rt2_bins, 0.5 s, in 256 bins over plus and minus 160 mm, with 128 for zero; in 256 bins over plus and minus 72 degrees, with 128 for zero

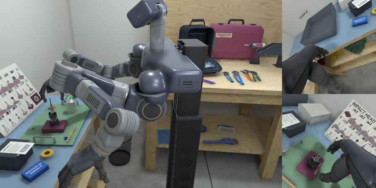R 538 -180 176, -4 14 -99, 99 12 -2, 68, tips 15 5 124, 24 87 125, 7 90 125, -10 40 66, -21 39 59. L 296 407 182, 0 0 -100, -100 0 0, 96, tips 15 12 123, 21 -106 124, 4 -106 125, -13 -107 122, -28 -104 102. Base. Camera 180 924 699, -8 -90 -42, -100 9 1

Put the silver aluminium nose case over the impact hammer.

0 111 71 126 121 126 176 88 128 130 128 128 127 128 128 124 128 128 128 129 128 128 129 128 128 128 128 128 128 0 128 128 128 128 128 128 128 128 128 128 128 128 128 128 128 128 128 128
